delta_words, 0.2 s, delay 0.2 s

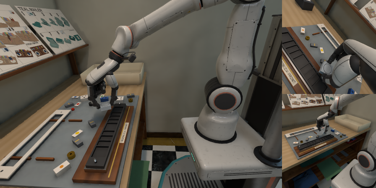R -178 318 565, 0 100 1, -95 0 -32, 23, tips 21 36 176, 22 95 178, 9 64 89, -14 61 80, -31 59 72. Base. Camera 429, -3 45 89, 100 6 0

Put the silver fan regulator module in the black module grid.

R right 21 near 54 cw 14 close 15t502518496i502484496m500500500r500500500l501500500
